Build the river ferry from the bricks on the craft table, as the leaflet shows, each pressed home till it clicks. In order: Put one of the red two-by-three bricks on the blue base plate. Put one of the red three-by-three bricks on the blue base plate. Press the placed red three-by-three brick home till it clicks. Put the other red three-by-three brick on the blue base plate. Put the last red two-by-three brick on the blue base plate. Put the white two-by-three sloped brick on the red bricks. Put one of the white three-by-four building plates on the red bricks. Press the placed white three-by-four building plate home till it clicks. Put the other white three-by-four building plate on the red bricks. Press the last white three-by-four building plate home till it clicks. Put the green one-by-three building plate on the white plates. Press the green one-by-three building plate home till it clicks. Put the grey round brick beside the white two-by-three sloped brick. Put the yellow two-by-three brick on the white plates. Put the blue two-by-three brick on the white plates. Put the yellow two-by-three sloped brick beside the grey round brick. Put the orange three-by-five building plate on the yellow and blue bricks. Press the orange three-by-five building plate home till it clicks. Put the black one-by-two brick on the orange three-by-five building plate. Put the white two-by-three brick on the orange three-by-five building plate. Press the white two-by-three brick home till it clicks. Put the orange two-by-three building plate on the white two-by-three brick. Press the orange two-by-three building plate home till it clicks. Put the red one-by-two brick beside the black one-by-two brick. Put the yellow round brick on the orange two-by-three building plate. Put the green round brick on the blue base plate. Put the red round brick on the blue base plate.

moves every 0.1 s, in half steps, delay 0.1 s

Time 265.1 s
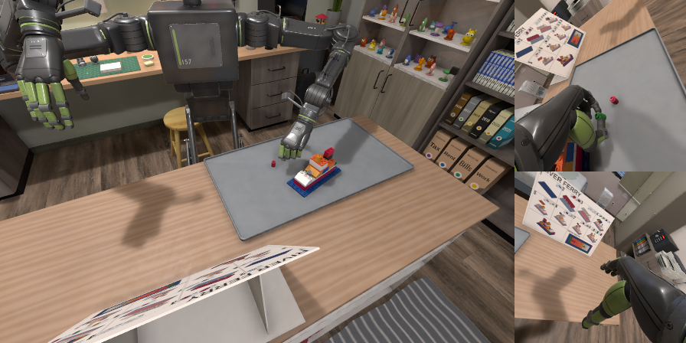C546 R401570363500600500516500401096t515488623i521606624m504606625r487607622l472604602e338560418 L529638395498600498561502579004t518467606i518441608m506456563r490459557l478459552e578568476

L502504413497496500500
L502514443
L501516472
L501512492
L500508500
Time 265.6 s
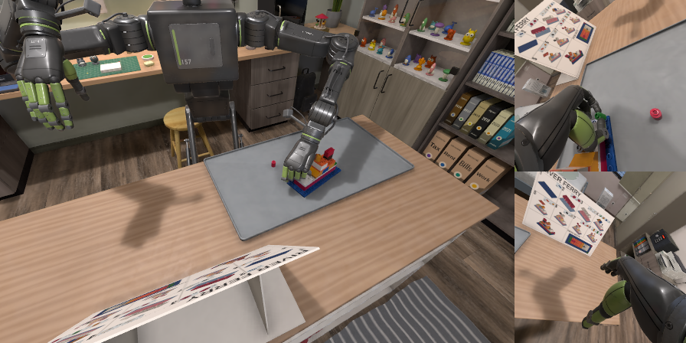C546 R401570363500600500516500401096t515488623i521606624m504606625r487607622l472604602e338560418 L529641378498600497559503581004t518467606i518441608m506455563r490458556l478458551e574571464

L500504503
L500502503
hold
hold
hold
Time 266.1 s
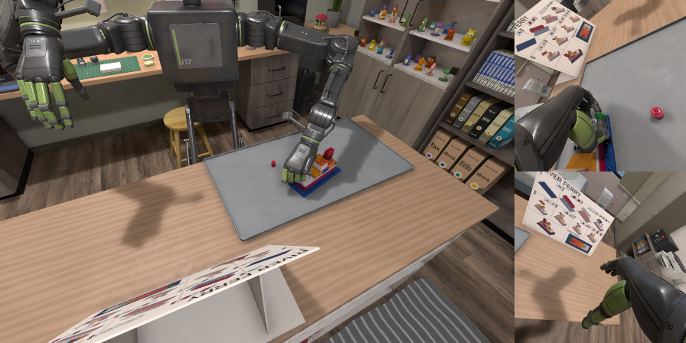C546 R401570364500600500516500401096t515488623i521606624m504606625r487607622l472604602e338560418 L530642378498600497559503581004t518467606i518441608m506455563r490458556l478458551e574571464

L500498503498498497500
L500500503498498494500
L500500503
L498500501499500498500
L500502503
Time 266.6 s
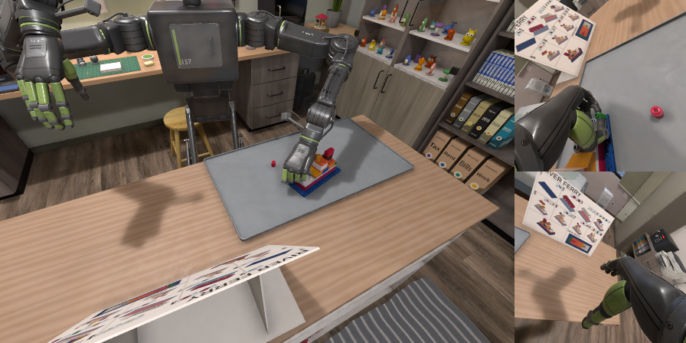C546 R401570364500600500516500401096t515488623i521606624m504606625r487607622l472604602e338560418 L530643378501600496558503581004t518467606i518441608m506455563r490458556l478458551e574571464

L500504503
L500502503
L498500501
hold
hold
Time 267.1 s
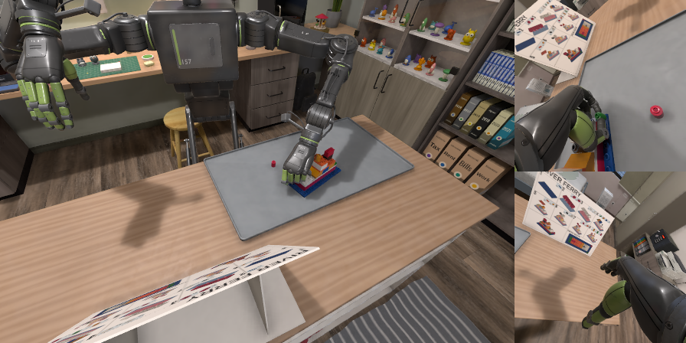C546 R401570364500600500516500401096t515488623i521606624m504606625r487607622l472604602e338560418 L530644378501600496558503581004t518467606i518441608m506455563r490458556l478458551e574571464

L500500503
hold
hold
hold
L500504503t501491495i503512493r500499500
L498508501t501487493i503515491
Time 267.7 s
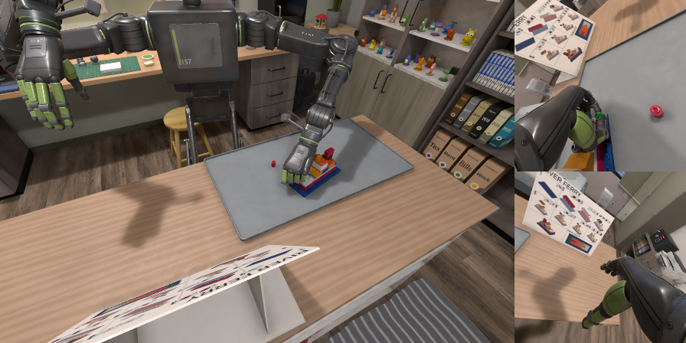C546 R401570364500600500516500401096t515488623i521606624m504606625r487607622l472604602e338560418 L530644378501600495558503581004t518467606i519441608m506455563r490458556l478458551e574571464

L498510501
L497508502t502486493i501516490
hold
L498510501
hold
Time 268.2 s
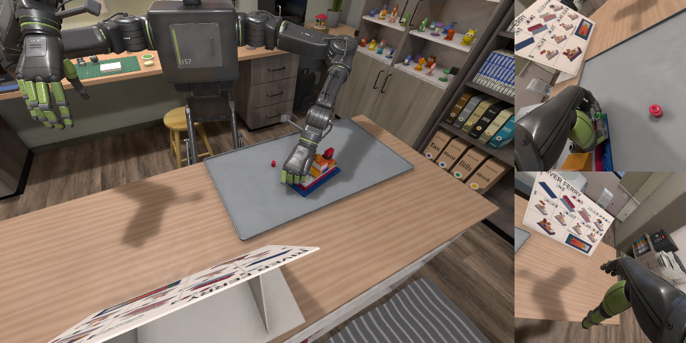C546 R401569364500600500516500401096t515488623i521606624m504606625r487607622l472604602e338560418 L530645378501600495558503581004t517466605i518441608m506455563r490457556l478458551e574572463

hold
L500502503t502489495i503513493
L500498503t501496498i501505498
Lt500501500i499499500
Lt500504500i497497500
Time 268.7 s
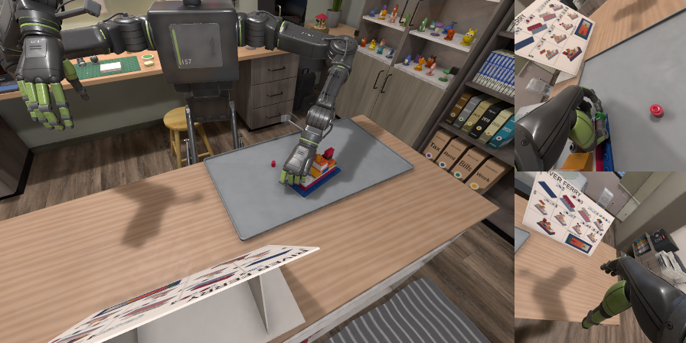C546 R401570363500600500516500401096t515488623i521606624m504606625r487607622l472604602e338560418 L530645378501600496558503581004t517466605i520440608m506455563r490457556l478458551e574572463

L498498501t500506502i499495500
L498494501i499496500
L500482500t500501500i499497500m500501502r500501502l500501501
L498468504500502500500t501501499i499497499m500501506l501502503
L489460521500510500500r500502506l501502506
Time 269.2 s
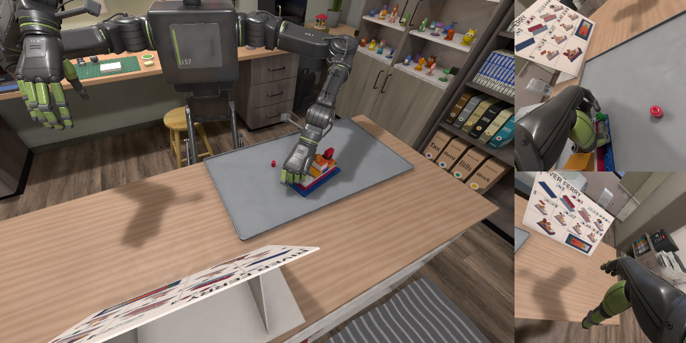C546 R401570363500600500516500401096t515488623i521606624m504606625r487607622l472604602e338560418 L529642378501600496559503581012t517472606i518435608m506456565r490458558l478459552e575571464

L474462542503518500500m500500506r500501504l500501504
L459474572506532501500m500500505l500500502
L448490590506542501500m500501505r500500502l500500502e511494532
L455506577503534500500e506494518
L470512550503522500500r500500502e503502510
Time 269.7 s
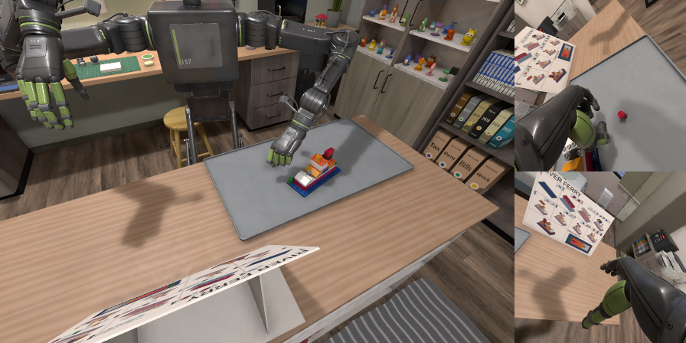C546 R401569364500600500516500401096t515488623i521606624m504606625r487607622l472604602e338560418 L519637396501600498579501562013t517473606i517433607m506457574r490459563l478460557e577568471

L485514527503512500500r500500502l501500501e501508504
L493512513r500500502l501500501e499504498
L496508505501502502500
L498502501r500500501l500501501
hold
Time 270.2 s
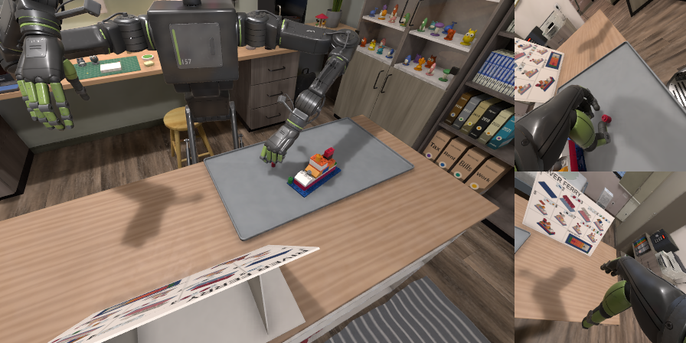C546 R401570364500600500516500401096t515488623i521606624m504606625r487607622l472604602e338560418 L517640399500600500582500557013t517473606i517433607m506457574r490459565l479460559e577569472

hold
hold
L498508501
L498516501
L500520503
L501520502499500498500
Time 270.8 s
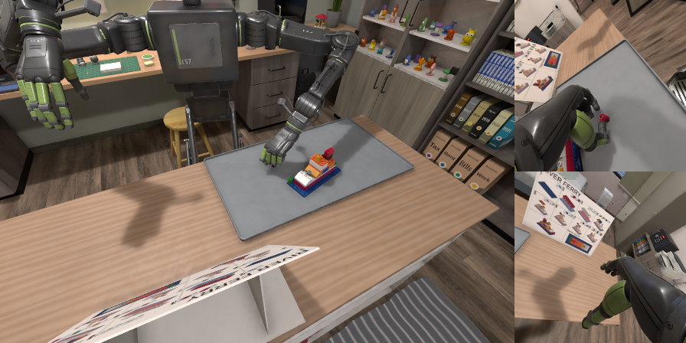C546 R401570364500600500516500401096t515488623i521606624m504606625r487607622l472604602e338560418 L517643399500600500582500557013t517473606i517433607m506457574r490459566l478461559e577571471

L500516500
L498508501t500495500i500505500
L500504503
hold
Li501505500
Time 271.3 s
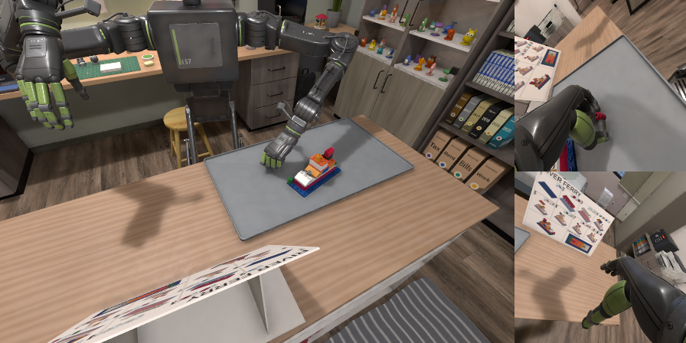C546 R401570364500600500516500401096t515488623i521606624m504606625r487607622l472604602e338560418 L517646399501600499582500557006t518468606i518437608m506457574r490459566l478461559e577572470

hold
Lt500498500i501505500
Lt500500499i500501499
Lt500498498i500503498m500499498r500500498l501499498
Lt501495497i501505496m500500497r500500497
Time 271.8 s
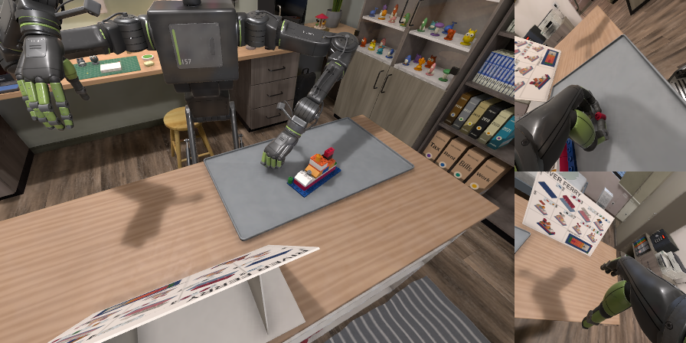C546 R401570364500600500516500401096t515488623i521606624m504606625r487607622l472604602e338560418 L517646399501600499582500557005t517468606i518440608m506457574r490459565l478461559e577572470

Li501505497m500500497l501499497
L498492501t501494498i501507497m500500497r500500497
L498482501m500500497r500500497l500500498
L500464500m500500497l500500498
L504450495m500500497r500500497l500500498
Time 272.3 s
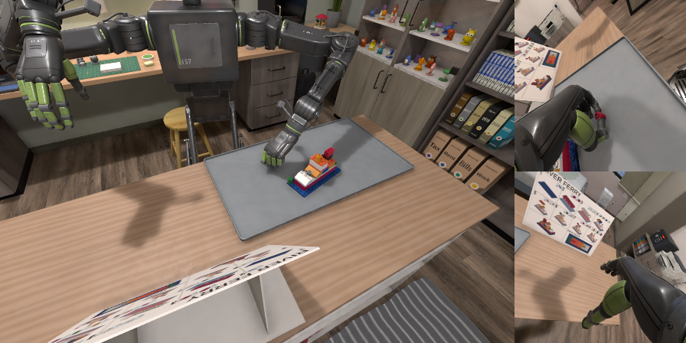C546 R401570364500600500516500401096t515488623i521606624m504606625r487607622l472604602e338560418 L517642399501600499582500557003t518467606i518441608m506457568r490459561l479460555e577570471

L516442475500504500500
L532444453500508503500m500500497r500499497l500499498
L546460432500512503500
L554478419500514503500e479498443
L556492415500514503500m500499498r500499498l500499498
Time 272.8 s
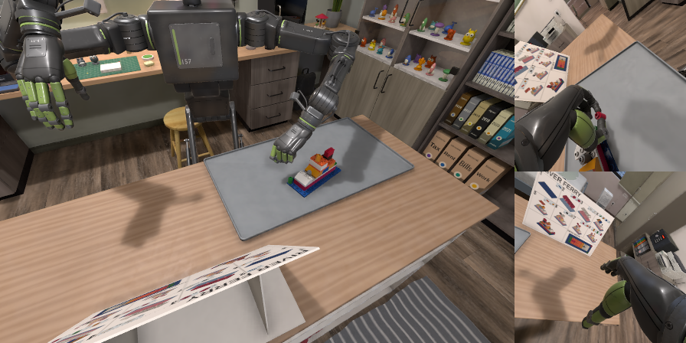C546 R401570364500600500516500401096t515488623i521606624m504606625r487607622l472604602e338560418 L527631385499600499587502550003t518467606i518441608m506457565r490459557l478459553e575569464

L557502416498514501500
L553520422497512500500
L548538431497510500500
L530544460498506501500
L512540489
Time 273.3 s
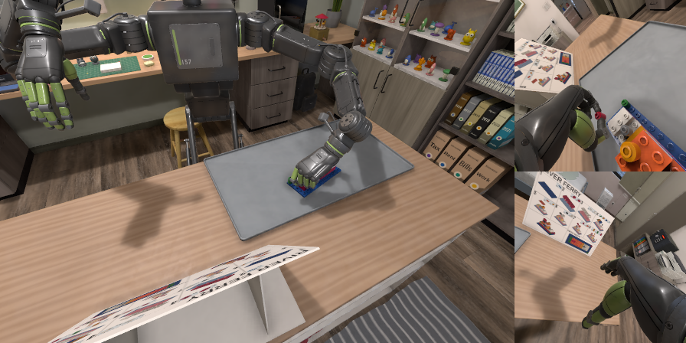C546 R401570363500600500516500401096t515488623i521606624m504606625r487607622l472604602e338560418 L539638365496600499591504540004t518467606i518441608m506456563r490458556l478458551e564576446

L504526502
L501512502
L501506502
L498502501499500498500
L498500501
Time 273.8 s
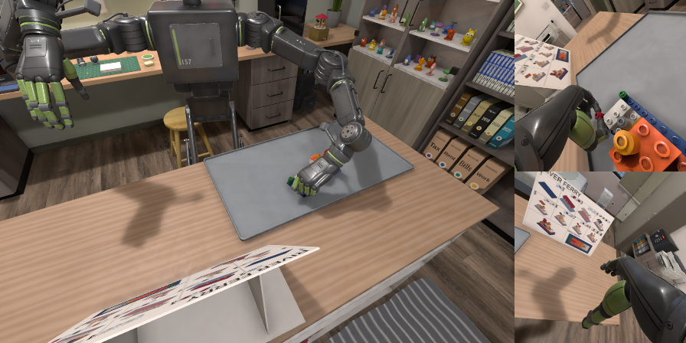C546 R401569364500600500516500401096t515488623i521606624m504606625r487607622l472604602e338560418 L539642365497600498591504541004t518467606i518441608m506456563r490458556l478458551e563578446

hold
hold
L501500502499500498500
L501502502496500495500
L500504503
L500504503
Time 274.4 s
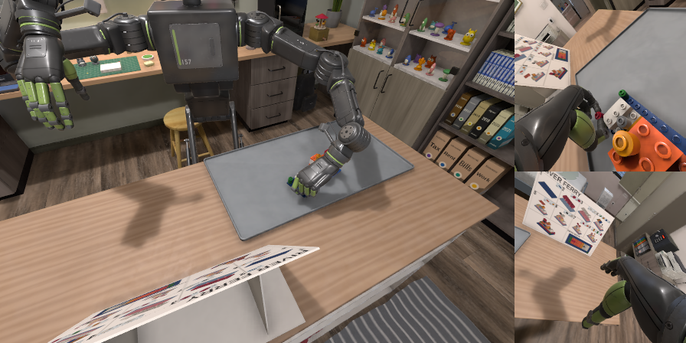C546 R401570364500600500516500401096t515488623i521606624m504606625r487607622l472604602e338560418 L540643365499600497591502540004t518467606i518441608m506456563r490458556l478458551e563578446

hold
L498500501
hold
hold
L500504503t500493497i502509496r499499500
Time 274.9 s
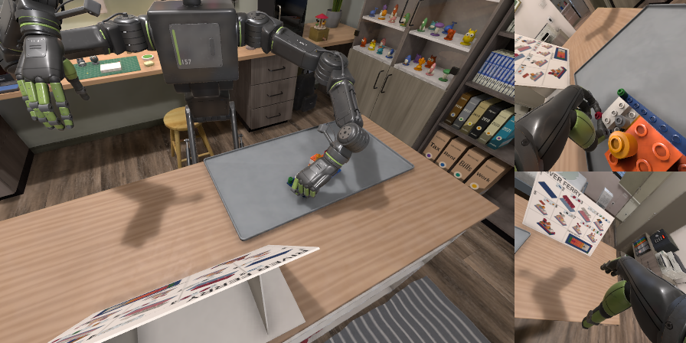C546 R401570364500600500516500401096t515488623i521606624m504606625r487607622l472604602e338560418 L540644365499600497591502541004t518467606i518441608m506456563r490458556l478458551e563578446

L500508503t501488494i503513492
L500510503t501486493i503515491
L500508503t501485493
L500508503
Li501516491
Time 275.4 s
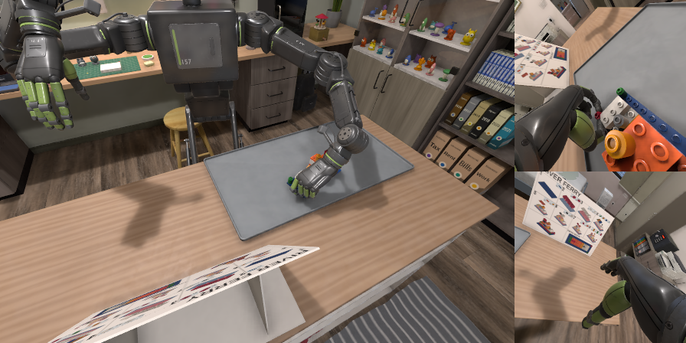C546 R401569364500600500516500401096t515488623i521606624m504606625r487607622l472604602e338560418 L540645365499600496591503541004t517466606i520441608m506456563r490457556l478458551e563579446

hold
hold
L501502502t502489495i501512494
L500498503t501496498i500504498
L500498503t500501500i500499500
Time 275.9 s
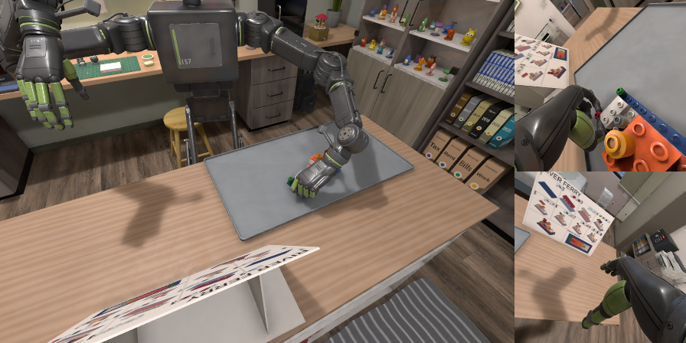C546 R401570363500600500516500401096t515488623i521606624m504606625r487607622l472604602e338560418 L540645365499600496591502541004t517466606i521441608m506456563r490457556l478458551e563579446

L500498503t499503500i499497500
Lt499505501i499496500
L500496503
L498484501t500501500i499497500m500501502r500501502l500501501e502486499
L500468503t500505500i498494500m500501506r500501504l500502504
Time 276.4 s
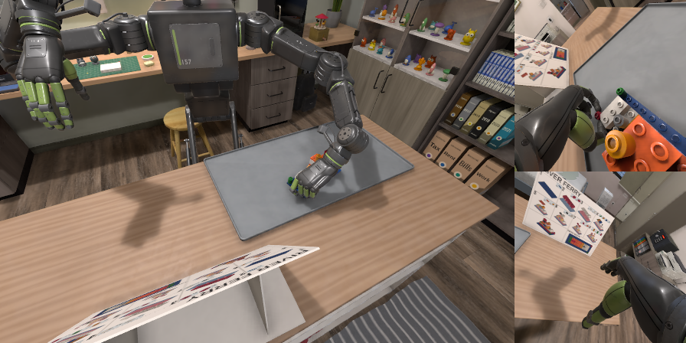C546 R401570364500600500516500401096t515488623i521606624m504606625r487607622l472604602e338560418 L540645365499600497591502540010t516471606i519437608m506456563r490457556l478458551e563578446

L499446508t499511501i497487500l501503504
L499430516m500500506r500501506l501501505
L495410529t499507500m500500505
L492398546m500500505r500501505l501500503e534454545
L491392557t501501500e535448556
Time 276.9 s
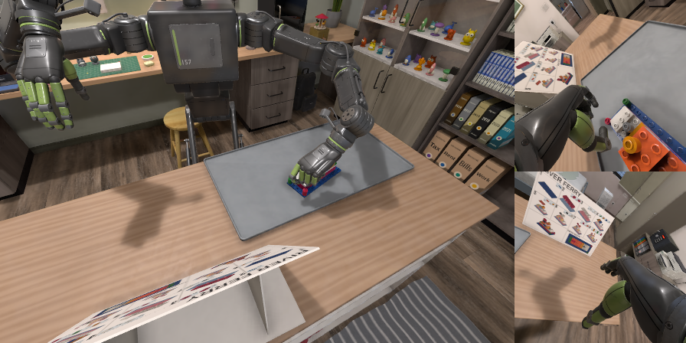C546 R401570363500600500516500401096t515488623i521606624m504606625r487607622l472604602e338560418 L539627370499600496591502541027t515482607i516424608m506457572r490459563l478461557e570568454

L489398558t501501500l500500502
L491424547501500502500
L495450529l500500501
L498470517
L497482510
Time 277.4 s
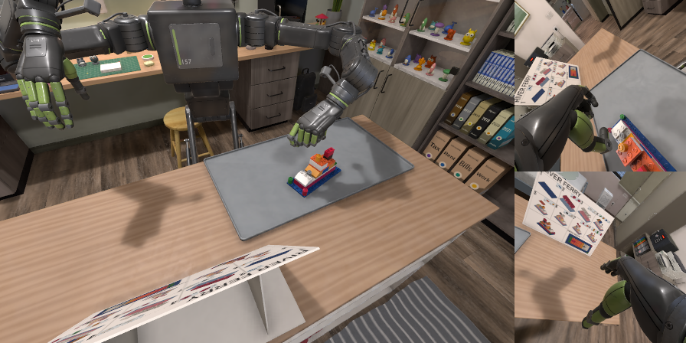C546 R401569364500600500516500401096t515488623i521606624m504606625r487607622l472604602e338560418 L537606382499600496591502541029t516483607i516423608m506457574r490460566l478461559e575561464

L498490507
L498494504
L500496503
hold
hold
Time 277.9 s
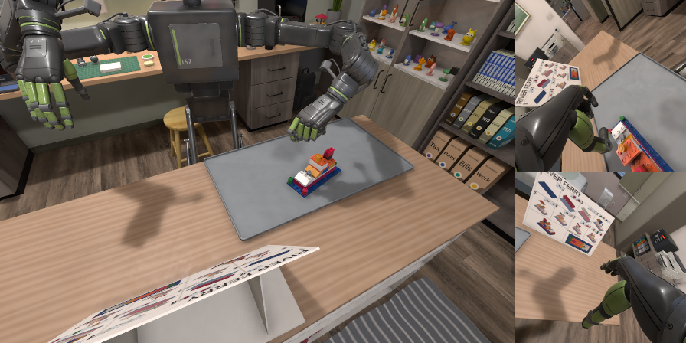C546 R401570364500600500516500401096t515488623i521606624m504606625r487607622l472604602e338560418 L537604383499600496591502541029t516483607i516423608m506457574r490460566l478461559e575561464

hold
hold
hold
hold
hold
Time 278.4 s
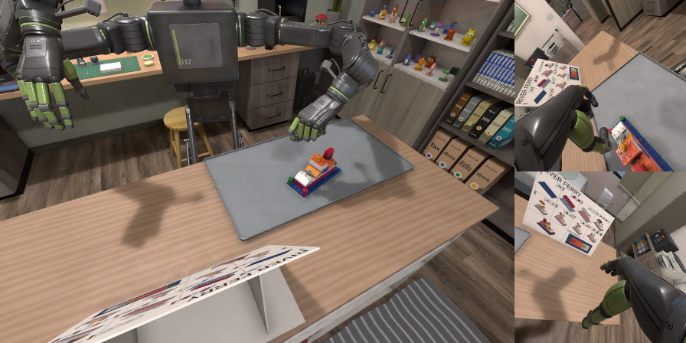C546 R401570364500600500516500401096t515488623i521606624m504606625r487607622l472604602e338560418 L537604383499600496591502541029t516483607i516423608m506457574r490460566l478461559e575561464

hold
hold
hold
hold
hold
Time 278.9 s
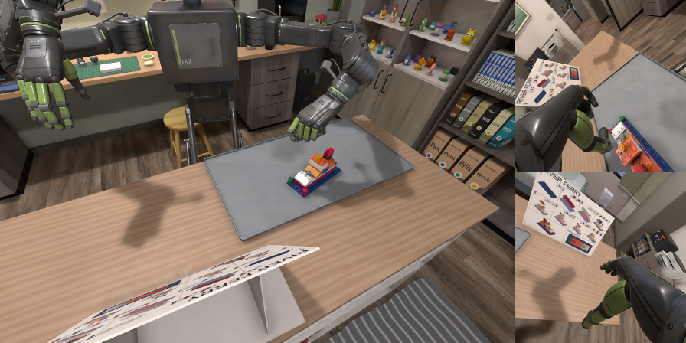C546 R401570364500600500516500401096t515488623i521606624m504606625r487607622l472604602e338560418 L537604383499600496591502541029t516483607i516423608m506457574r490460566l478461559e575561464

done
